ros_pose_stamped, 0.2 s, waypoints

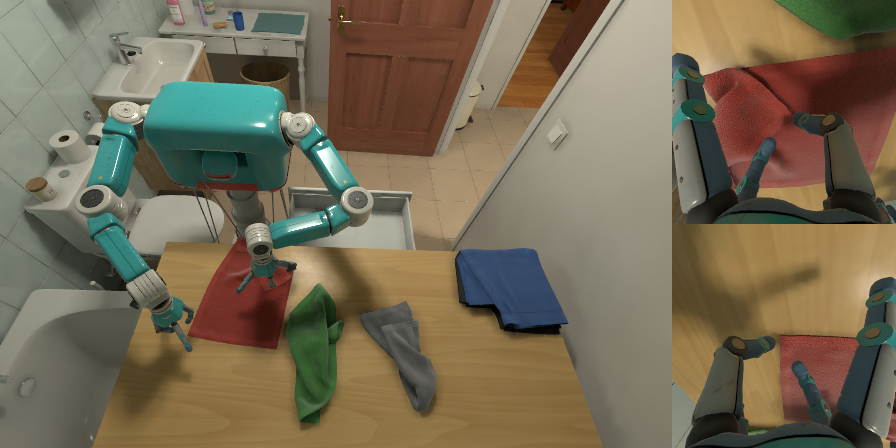R 599 -50 906, 12 5 -99, -61 79 -3, 30, tips 0 -22 123, 96 0 108, 0 22 123, -90 0 114. L 442 185 908, 9 0 -100, 84 54 7, 30, tips 0 22 123, 96 0 109, 0 -22 123, -96 0 109. Base. Camera 883 376 1881, -57 2 -82, -3 100 4
right_pose: {position: {x: 0.5992, y: -0.0499, z: 0.9062}, orientation: {x: -0.323, y: 0.944, z: 0.006, w: 0.065}}
right_gripper: {position: 0.0301}
right_thumb: {thumb_x: 0.0000, thumb_y: -0.0219, thumb_z: 0.1231}
right_index: {index_x: 0.0962, index_y: 0.0000, index_z: 0.1082}
right_middle: {middle_x: 0.0000, middle_y: 0.0217, middle_z: 0.1234}
right_ring: {ring_x: -0.0900, ring_y: 0.0000, ring_z: 0.1138}
left_pose: {position: {x: 0.4418, y: 0.1854, z: 0.9079}, orientation: {x: 0.480, y: 0.876, z: 0.020, w: 0.038}}
left_gripper: {position: 0.0300}
left_thumb: {thumb_x: 0.0000, thumb_y: 0.0215, thumb_z: 0.1234}
left_index: {index_x: 0.0961, index_y: 0.0000, index_z: 0.1086}
left_middle: {middle_x: 0.0000, middle_y: -0.0219, middle_z: 0.1230}
left_ring: {ring_x: -0.0960, ring_y: 0.0000, ring_z: 0.1088}
base: {forward: 0.0000, left: 0.0000, turn_left: 0.000}

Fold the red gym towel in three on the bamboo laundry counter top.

right_pose: {position: {x: 0.5990, y: -0.0498, z: 0.9069}, orientation: {x: -0.324, y: 0.944, z: 0.006, w: 0.063}}
right_gripper: {position: 0.0308}
right_thumb: {thumb_x: 0.0000, thumb_y: -0.0224, thumb_z: 0.1234}
right_index: {index_x: 0.0963, index_y: 0.0000, index_z: 0.1081}
right_middle: {middle_x: 0.0000, middle_y: 0.0216, middle_z: 0.1234}
right_ring: {ring_x: -0.0949, ring_y: 0.0000, ring_z: 0.1095}
left_pose: {position: {x: 0.4849, y: 0.1982, z: 0.9178}, orientation: {x: 0.464, y: 0.885, z: 0.017, w: 0.040}}
left_gripper: {position: 0.0297}
left_thumb: {thumb_x: 0.0000, thumb_y: 0.0220, thumb_z: 0.1233}
left_index: {index_x: 0.0965, index_y: 0.0000, index_z: 0.1089}
left_middle: {middle_x: 0.0000, middle_y: -0.0225, middle_z: 0.1231}
left_ring: {ring_x: -0.0961, ring_y: 0.0000, ring_z: 0.1087}
base: {forward: -0.0001, left: 0.0000, turn_left: 0.000}
